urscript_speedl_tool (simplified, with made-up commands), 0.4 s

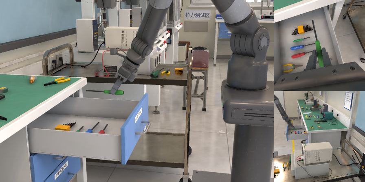R -97 366 1334, -53 84 11, 21 0 98, 20. Camera 520, 0 27 96, 100 0 0

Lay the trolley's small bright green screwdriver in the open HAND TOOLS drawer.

speedl(in_tool([0.005, -0.003, 0.027, 0.00, 0.00, 0.00]), a=5)
rq_move(255)
